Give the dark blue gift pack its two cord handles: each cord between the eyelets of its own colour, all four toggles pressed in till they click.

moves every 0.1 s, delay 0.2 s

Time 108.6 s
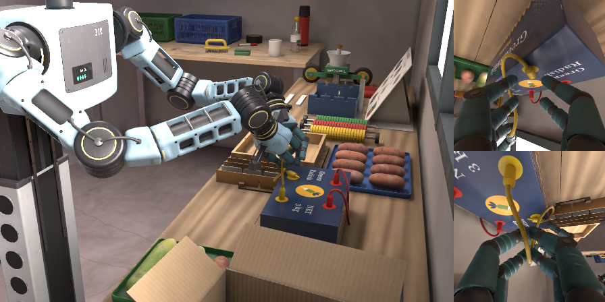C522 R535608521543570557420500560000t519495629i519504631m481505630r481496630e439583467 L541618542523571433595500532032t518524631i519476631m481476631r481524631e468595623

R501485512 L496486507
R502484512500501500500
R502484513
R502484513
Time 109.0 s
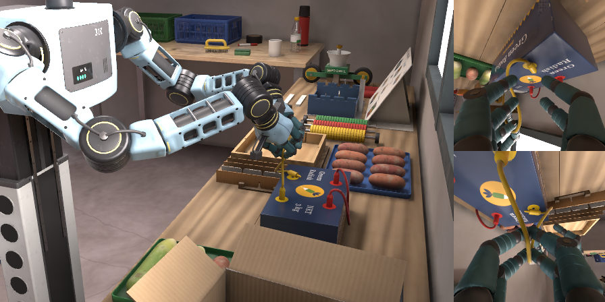C522 R536604525543571557420500560000t519495629i519504631m481505630r481496630e442581468 L539613547523571433595500532032t518524631i519476631m481476631r481524631e467593627

R501485512
R501484512
R501485511
R500485509 L499499499
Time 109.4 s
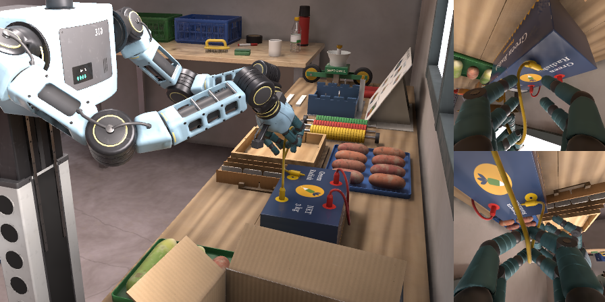C522 R537599529543571556421500561000t519495629i519504631m481505630r481496630e444578471 L539612547523571433595500532032t518524631i519476631m481476631r481524631e467593628

R500486507
R499488503
R499489501
R498490500
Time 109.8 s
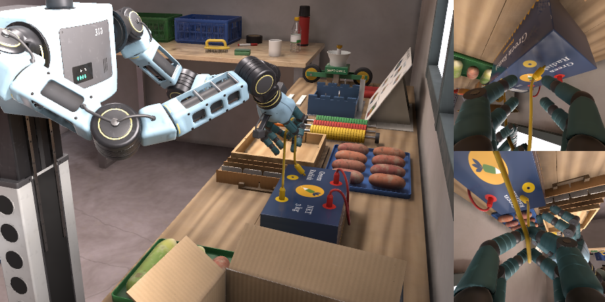C522 R538594532543571556421500561000t519495629i519504631m481505630r481496630e446576473 L539612547523571433595500532032t518524631i519476631m481476631r481524631e467593627

R498492500
hold
hold
hold
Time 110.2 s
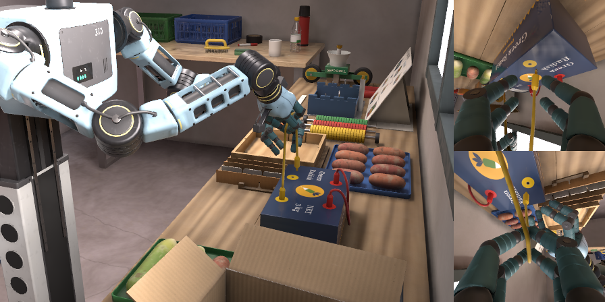C522 R538592533543571556421500561000t519495629i519504631m481505630r481496630e447575473 L539612547523571433595500532032t518524631i519476631m481476631r481524631e467593627

hold
hold
hold
hold
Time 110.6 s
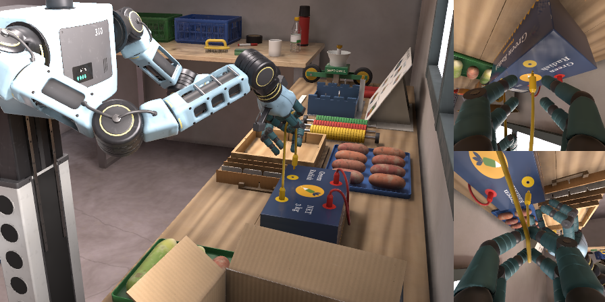C522 R538591533543571556421500561000t519495629i519504631m481505630r481496630e447575473 L539612547523571433595500532032t518524631i519476631m481476631r481524631e467593627

hold
hold
hold
L502500493t500498500i500503500m500502500r500498500
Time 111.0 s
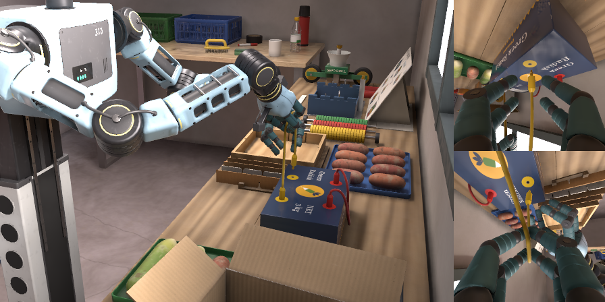C522 R538591533543571556421500561000t519495629i519504631m481505630r481496630e447575473 L539612547523571433595500532032t518524631i519476631m481476631r481524631e467593627

L505500487t500494498i500509497m500508498r500492498
L507501480t500498500i500503500m500502500r500498500
L508501478t500494498i500509497m500508498r500492498
L508501478t500499501i500499501m500500501r500500501
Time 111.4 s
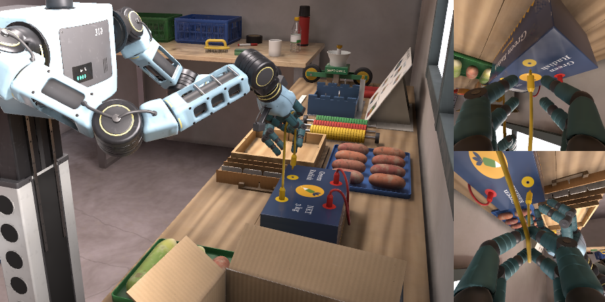C522 R538591533543571556421500561000t519495629i519504631m481505630r481496630e447575473 L540612546523571433595500532028t518522631i519478631m481478631r481522631e468593626

L508500480500500499500t500497499i500505499m500505499r500495499
L505500486t500502501i500497501m500498501r500502501
Lt500501501
Li500497501
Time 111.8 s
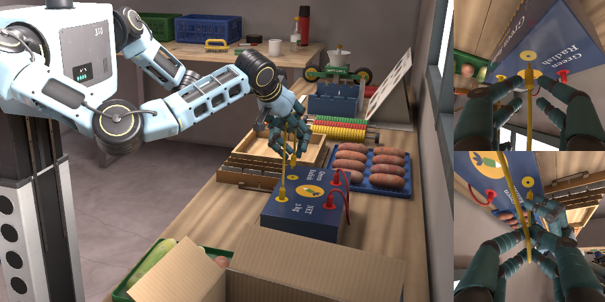C522 R538591533543571556421500561000t519495629i519504631m481505630r481496630e447575473 L543613539522571433595500532020t518519630i519483630m481482630r481518630e471593620

hold
hold
L498500498
L497500498t500494499i500504500m500504500r500496500
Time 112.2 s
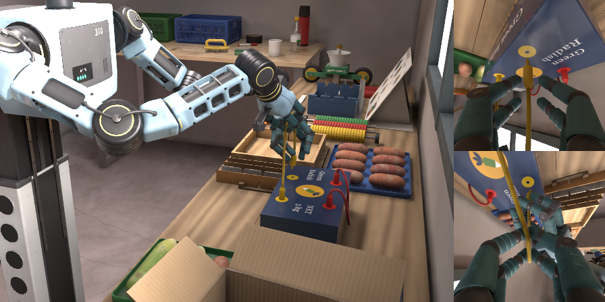C522 R538591533543571556421500561000t519495629i519504631m481505630r481496630e447575473 L544613537523571433595500532023t518520631i519481631m481481631r481519631e472593618

L497500498
Li500505500r500496500
Lt500496500i500505500m500504500r500496500
Lt500496500i500505500m500504500r500496500
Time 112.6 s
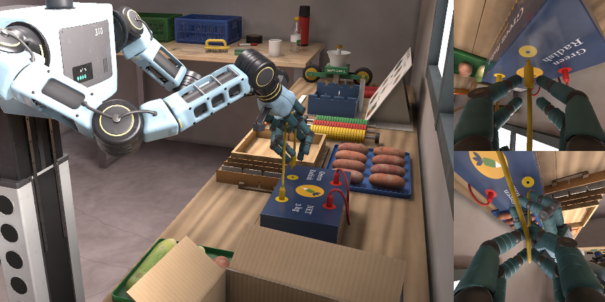C522 R538591533543571556421500561000t519495629i519504631m481505630r481496630e447575473 L544613536523571433595500532017t518516631i519483631m481483631r481517631e472593618

Li500505500r500496500
Lt500501500i500499500m500504500r500496500
Lm500504500r500496500
Lr500496500
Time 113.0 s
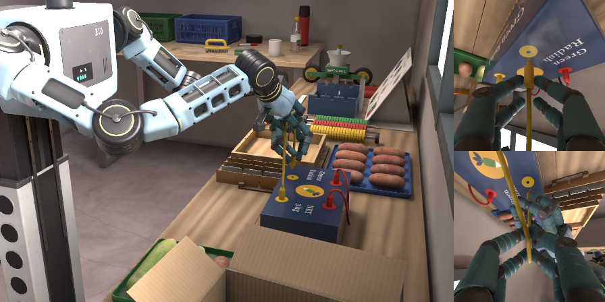C522 R538591533543571556421500561000t519495629i519504631m481505630r481496630e447575473 L544613536523571433595500532011t518513631i519486632m481487631r481513631e472593618

Li500500499m500504500r500496500
Lm500504500r500496500
Lm500504500r500496500
Lm500504500r500496500
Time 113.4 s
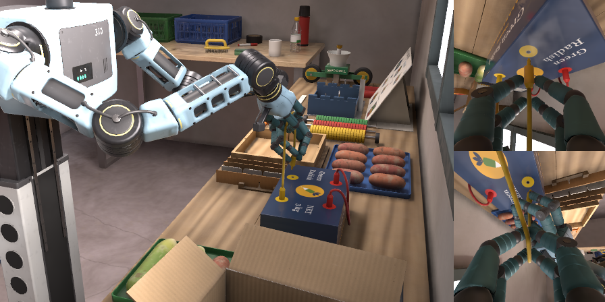C522 R538591533543571556421500561000t519495629i519504631m481505630r481496630e447575473 L544613536523571433595500532013t518514631i519485631m481490631r481509631e472593618

Lt500495498i500507498m500506497r500494497
Lt500487495i500520492m500518490r500482490
Lt500499500i500501500m500502499r500498499
Lt500493497i500511495m500513494r500487494
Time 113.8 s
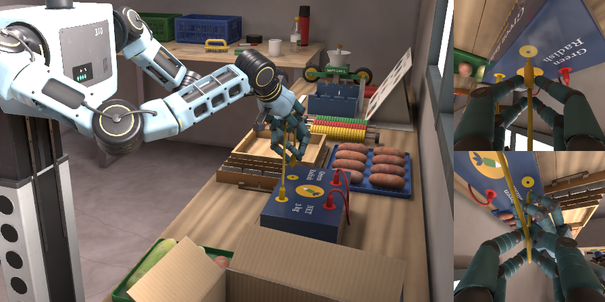C522 R538591533543571556421500561000t519495629i519504631m481505630r481496630e447575473 L544613536523571433595500532012t518514631i519485631m481493631r481506631e472593618

Lt500485493i500522488m500524486r500476486
Lt500480489i500530482m500531479r500469479
hold
hold
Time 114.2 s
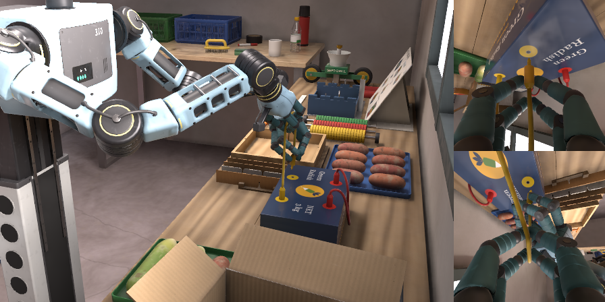C522 R538591533543571556421500561000t519495629i519504631m481505630r481496630e447575473 L544613536523571433595500532008t518512630i519487630m481494630r481505631e472593618

Lt500483491
R498500499 L498500500499500500500t500489495i500521490m500522487r500478487
R498502499 L498502500498500500500t500494498i500513495m500514493r500486493
R498505499 L498504500497500499500
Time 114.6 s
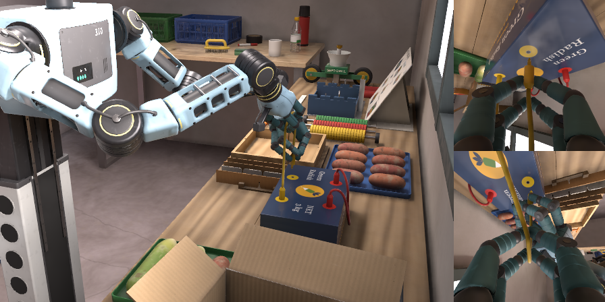C522 R538591533543571556421500561000t519495629i519504631m481505630r481496630e447575473 L544613536523571433595500532006t518510629i519488630m481495630r481505630e472593618

R498506499 L498505500496500499500
R499507499 L498505500496500499500
R499507499 L499505499496500499500
R498507499 L498505499496500499500
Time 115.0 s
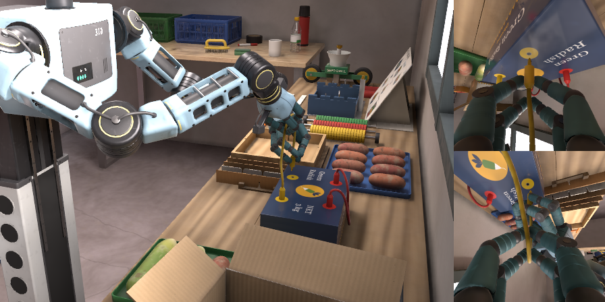C522 R538593533543571556421500561000t519495629i519504631m481505630r481496630e446575473 L544615536523568431595500532008t518512630i519488630m481494631r481505631e471594619

R498506500 L498505499496500499500
R498506500 L498504499497500499500
R498506500 L499503498
R498506499 L500503497
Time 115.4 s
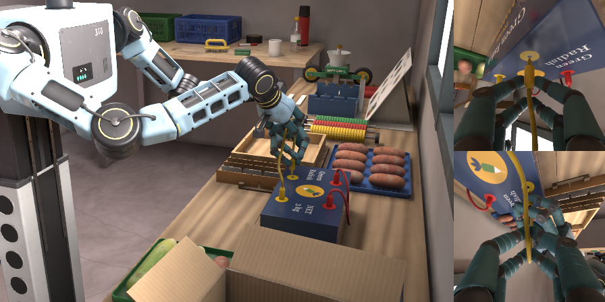C522 R538595533543571556421500561000t519495629i519504631m481505630r481496630e446576473 L543616536524565427595501532008t518512630i519488630m481494631r481505631e469595619

R498506499 L500503496
R498505499 L500503496
R499505499 L499504497
R499505499 L499505498
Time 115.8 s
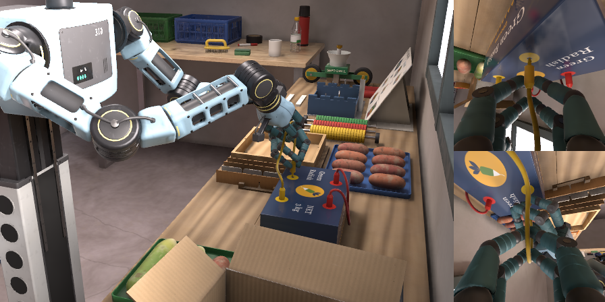C522 R538598533543571556421500561000t519495629i519504631m481505630r481496630e445577473 L544618535524564427595501532008t518512630i519488630m481494631r481505631e468596619

R498505500 L498506499
R498504500 L498506500
Lt501491496i500516492m500518490r500482490
Lt501488495i500519490m500521488r500479488
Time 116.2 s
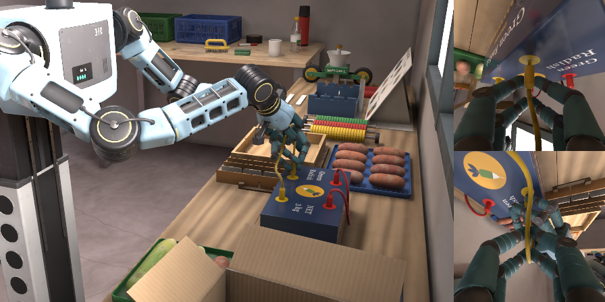C522 R538599533543571556421500561000t519495629i519504631m481505630r481496630e445578473 L544619535524564427595501532008t518512630i519488630m481494631r481505631e468596618

Lt501486494i500522488m500523486r500476485
L499499499t500485493i500525487m500526484r500473483
Lt500484492i500526485m500527482r500472481
hold
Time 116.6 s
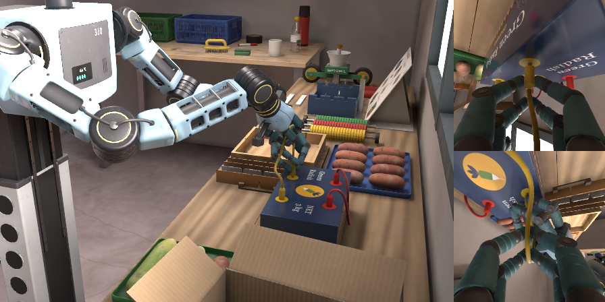C522 R538600533543571556421500561000t519495629i519504631m481505630r481496630e445578473 L544620535524564427595501532007t518511630i519488630m481495630r481505631e468596618

L499498500i500525486r500473482
hold
hold
L498500500t500487495i500521489m500523486r500476486
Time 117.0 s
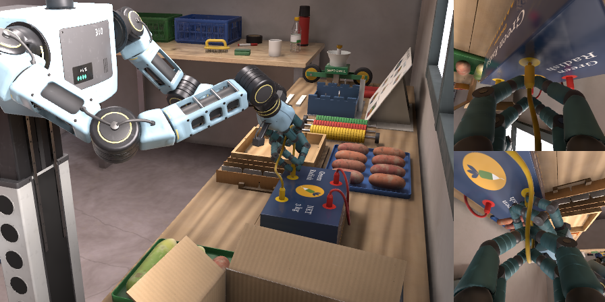C522 R538600533543571556421500561000t519495629i519504631m481505630r481496630e445578473 L544620535524564427595501532006t518511629i519489630m481495630r481505631e468596618

L498503499t500493497i500513494m500515492r500485492
L498505499
L499507499500500500500
R499499499 L499509500t500490496i500516493m500518490r500481490
L499510500t501488495i500519490m500522487r500478487
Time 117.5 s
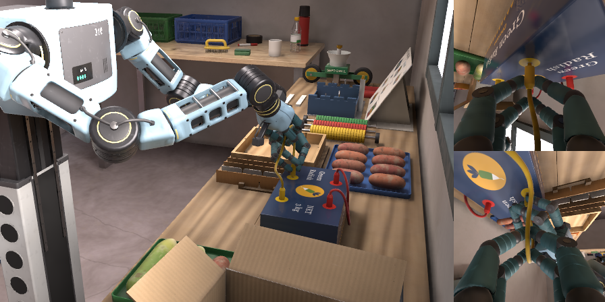C522 R538600533543571556421500561000t519495629i519504631m481505630r481496630e445578473 L544620535524563427595501532007t518512630i519488630m481494631r481505631e468596618

Lt501486494i500522488m500525485r500475484
Lt501484492i500524486m500527482r500473481
L498501501t500483492i500525485m500530479r500470479
L498497502t500483491i500526484m500531478r500469477
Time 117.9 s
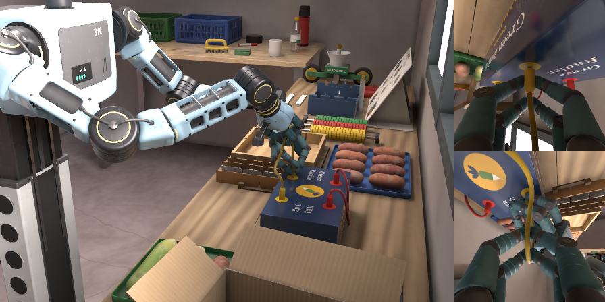C522 R538600532543571556421500561000t519495629i519504631m481505630r481496630e445578473 L544622534524563426595501532003t518510629i519490628m481495630r481505631e468597618

Lr500469478
Li500525485
hold
hold
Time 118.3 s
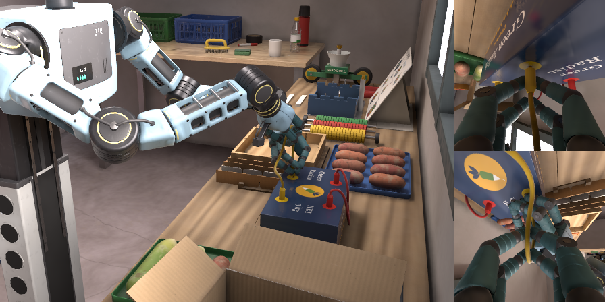C522 R538600532543571556421500561000t519495629i519504631m481505630r481496630e445578473 L544621534524563426595501532000t518507628i519494627m481495630r481504630e468597618

L497498506
hold
L498499502500500500500i500520487r500468477
hold
hold
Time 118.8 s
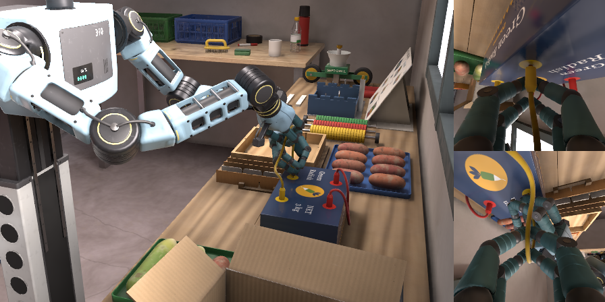C522 R538600532543571556421500561000t519495629i519504631m481505630r481496630e445578473 L544621533524563426595501532000t518505627i519497627m481495630r481504630e468597618

Lt501486493m500532478
L498499504t500491496i500513493m500521488r500479488
L498498506t500501501i500500501m500499499r500502499
L497498508t500512502i500488502m500488500r500513500
Lt500520503i500480503m500484500r500516500
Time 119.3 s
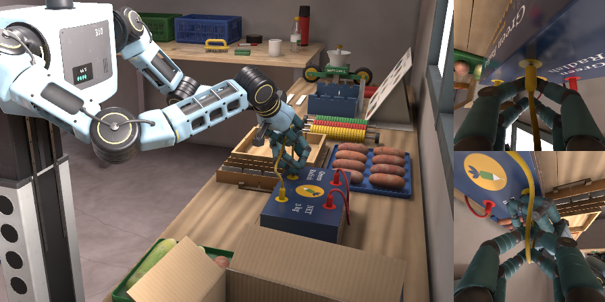C522 R538600532543571556421500561000t519495629i519504631m481505630r481496630e445578473 L544621533524563426595501532000t518505628i519497627m481495631r481505631e468597617

Lt501521502i500478502
L499499502501500500500t501512502i500483502
Lt500500501i500496501
Lt500495500i500502500
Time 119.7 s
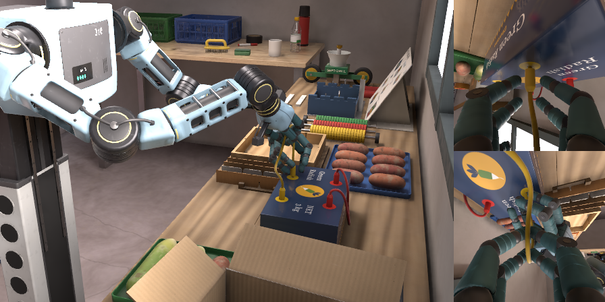C522 R538600533543571556421500561000t519495629i519504631m481505630r481496630e445578473 L544621535524563426595501532030t518525631i519478630m481481631r481519631e467597619

Li500505500
Lm500501500
hold
Lt500499500
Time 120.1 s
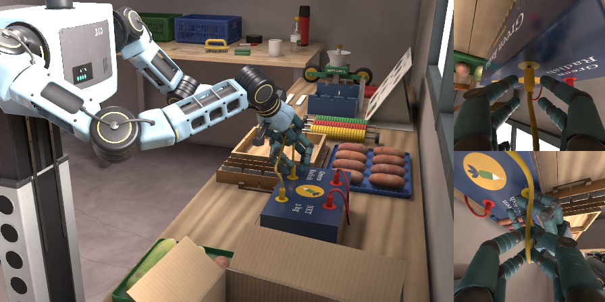C522 R538600533543571556421500561000t519495629i519504631m481505630r481496630e445578473 L544621535524563427595501532027t518522631i519478631m481478631r481521631e468596618

L498499501501500500500
L497498503504500501500
L496497506506500502500
L496496508508499502500
L497497509508499502500
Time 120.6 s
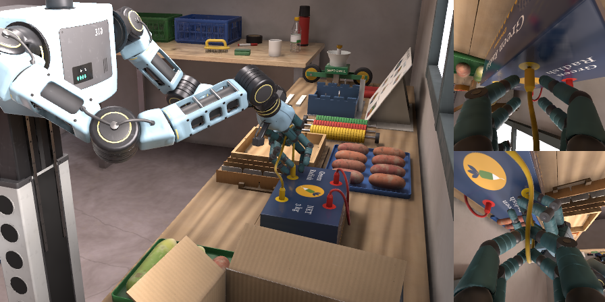C522 R538600533543571556421500561000t519495629i519504631m481505630r481496630e445578473 L544621536524565428595501532026t519521631i519479631m481479631r481521631e468596619

hold
L498498503
hold
hold
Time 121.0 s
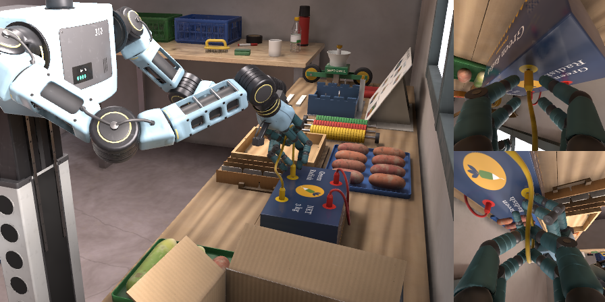C522 R538600533543571556421500561000t519495629i519504631m481505630r481496630e445578473 L543620538523571433595500533026t519521631i519479631m481479631r481521631e469595620

hold
hold
hold
L498500498
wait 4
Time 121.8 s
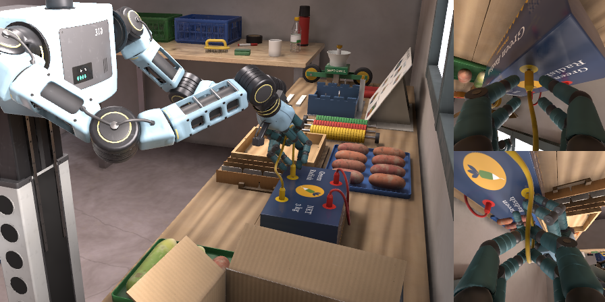C522 R538600533543571556421500561000t519495629i519504631m481505630r481496630e445578473 L543620538523571434595500533026t519521631i519479631m481479631r481521631e469594620

L499499497t500498500i500503500m500502500r500497500
L500499494500501500500t500491497i500514496m500514496r500486496
L501499492t500496499i500506499m500506499r500494499
L501500492499501499500t500488496i500518493m500518493r500482493
Lt500504502i500495502m500494502r500505502
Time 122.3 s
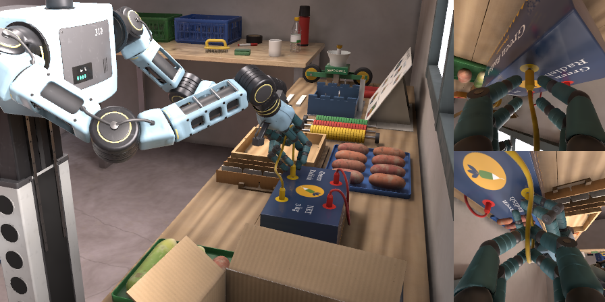C522 R538600533543571556421500561000t519495629i519504631m481505630r481496630e445578473 L543620537523571433595500532015t519516630i519485630m481485629r481515630e470594619

Li500493502
L499499499500500500500t500506502i500491503
L499499499t500497501i500500502m500500502r500499502
Li500503501m500503501r500497501
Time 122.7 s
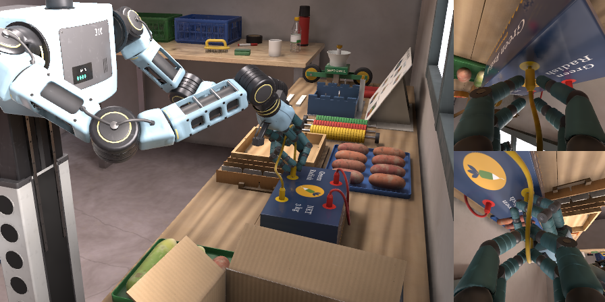C522 R538600533543571556421500561000t519495629i519504631m481505630r481496630e445578473 L543621536523570433595500532017t519518631i519484630m481485630r481515630e470595618

Li500505500r500496500
Lt500494500i500506500m500505500r500495500
Lt500499500i500506500m500505500r500495500
Li500501500m500505500r500495500
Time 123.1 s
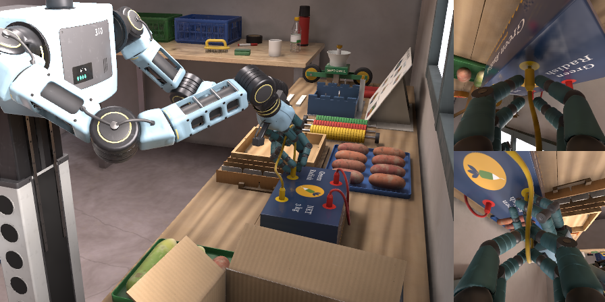C522 R538600533543571556421500561000t519495629i519504631m481505630r481496630e445578473 L544620536522571433595500532013t518514632i519485631m481486631r481513631e470594618

Lm500505500r500495500
Lt500500499m500505500r500495500
Lt500498499i500503499m500503500r500498500
Lt500489495i500517493m500513493r500487493
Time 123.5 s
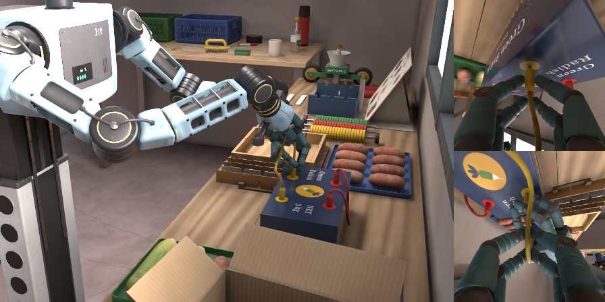C522 R538600533543571556421500561000t519495629i519504631m481505630r481496630e445578473 L544620536522571433595500532012t518514632i519486632m481492631r481508631e470594618

Lt500480491i500530484m500525484r500475484
Lt500474486i500537475m500533475r500467475
Lt500476487
Lm500531477
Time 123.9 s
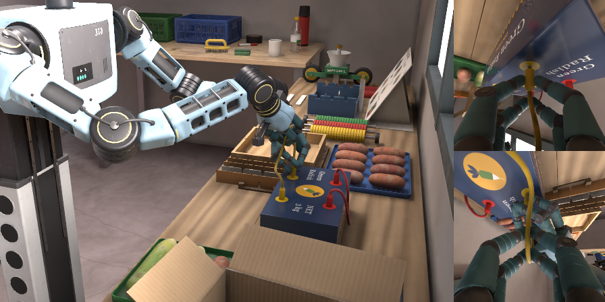C522 R538600533543571556421500561000t519495629i519504631m481505630r481496630e445578473 L544621536522571433595500532008t519512631i519488631m481495630r481505630e470594618

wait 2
L499502500t500472483i500542467m500536469r500463468
L499504500t500471482i500543465m500538467r500462466
L499507500t500471481i500544464m500538466r500462465
L499509499
L499512499
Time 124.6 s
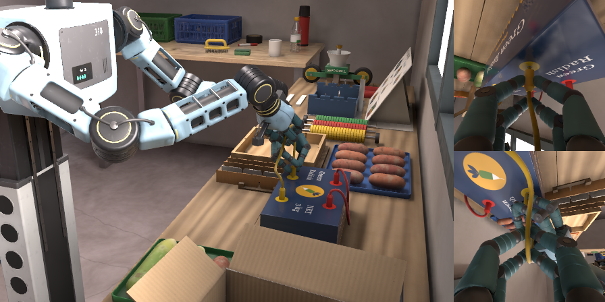C522 R538600533543571556421500561000t519495629i519504631m481505630r481496630e445578473 L544621536523570433595500532006t518511630i519488631m481495630r481504630e470594618

L499513500
L499513500
hold
L500508499
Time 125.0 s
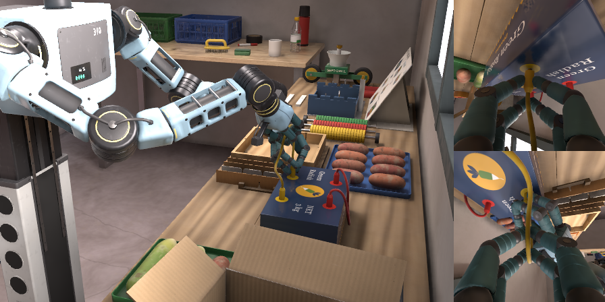C522 R537599533543570556421500561000t519495629i519504631m481505630r481496630e445578473 L543622536523570432595499532006t518510629i519488631m481495630r481504630e470595618

L500502498
L499501499
L499501499
hold
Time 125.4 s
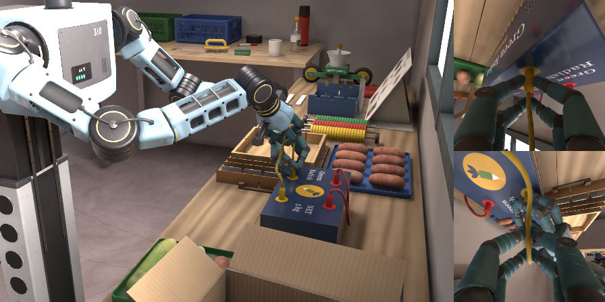C522 R538600533543571556421500561000t519495629i519504631m481505630r481496630e445578473 L543622536522571433595500532006t518511629i519488631m481495630r481504630e470595618

hold
L499499499
hold
hold
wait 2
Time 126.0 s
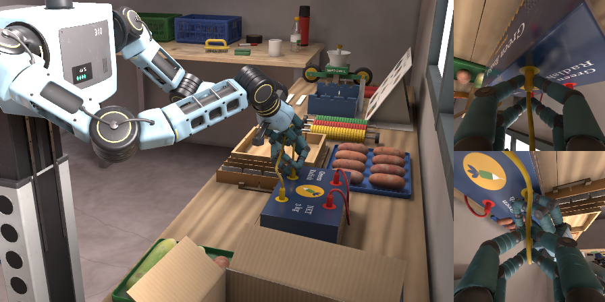C522 R538600533543571556421500561000t519495629i519504631m481505630r481496630e445578473 L544622536522571433595500532006t518511629i519488631m481495630r481504630e470595618

hold
Lm500537466r500463465
Lm500536466r500464465
Lt500472483i500542466m500535468r500465468
L499500499t500486494i500524488m500518488r500482488
L499501498t500501500i500499500m500496500r500504500
L499502498t500502500i500498500m500493501r500506501
Lt500504500i500496500m500491501r500508501
Lt500511500i500490499m500482501r500518501
Lt500514501i500489499
